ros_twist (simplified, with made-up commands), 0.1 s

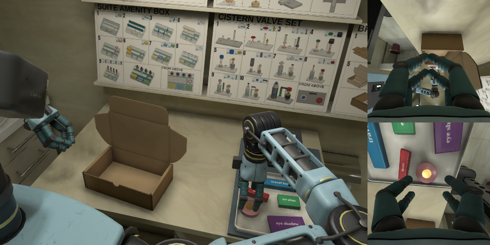R 469 -332 78, 0 1 -100, -99 -10 0, 60, tips 19 -38 131, 19 38 131, -19 38 131, -19 -38 131. L 482 205 134, -11 -70 -71, 99 -14 -1, 0, tips 18 5 131, 19 -7 131, -19 -7 131, -19 6 131. Base. Camera -146 -289 690, 82 18 -55, 24 -97 2

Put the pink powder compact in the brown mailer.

right_twist: {linear: {x: 0.005, y: -0.004, z: 0.001}, angular: {x: 0.02, y: -0.02, z: 0.02}}
right_gripper: {position: 0.060}
right_thumb: {thumb_x: 0.000, thumb_y: 0.000, thumb_z: 0.000}
right_index: {index_x: 0.000, index_y: 0.000, index_z: 0.000}
right_middle: {middle_x: 0.000, middle_y: 0.000, middle_z: 0.000}
right_ring: {ring_x: 0.000, ring_y: 0.000, ring_z: 0.000}
left_twist: {linear: {x: 0.001, y: -0.003, z: 0.000}, angular: {x: 0.00, y: 0.00, z: 0.00}}
left_gripper: {position: 0.000}
left_thumb: {thumb_x: 0.000, thumb_y: 0.000, thumb_z: 0.000}
left_index: {index_x: 0.000, index_y: 0.000, index_z: 0.000}
left_middle: {middle_x: 0.000, middle_y: 0.000, middle_z: 0.000}
left_ring: {ring_x: 0.000, ring_y: 0.000, ring_z: 0.000}
cmd_vel: {linear: {x: 0.000, y: 0.000}, angular: {z: 0.00}}
